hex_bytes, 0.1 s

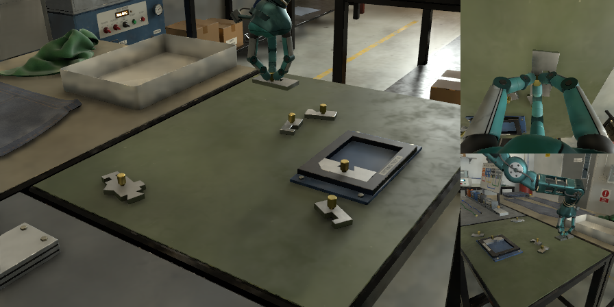R 73 400 1200, 1 100 1, 92 -2 39, 7, tips 0 -12 152, 9 5 152, -10 6 152. Base. Camera 1336, -2 44 90, 100 5 0

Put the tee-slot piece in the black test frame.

7D08127F97E5827605C01800800800800800800800800800800800800
